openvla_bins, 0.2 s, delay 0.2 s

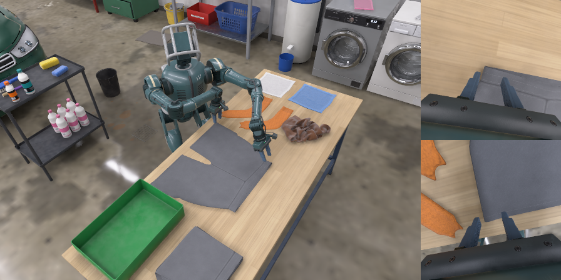R 45 -135 1989, 5 72 69, -60 57 -56, 43. L 316 93 1738, 35 82 45, -60 57 -56, 44. Base. Camera 1350, -4 -72 -69

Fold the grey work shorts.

129 134 135 128 128 128 100 131 135 133 128 128 126 101 128 128 128
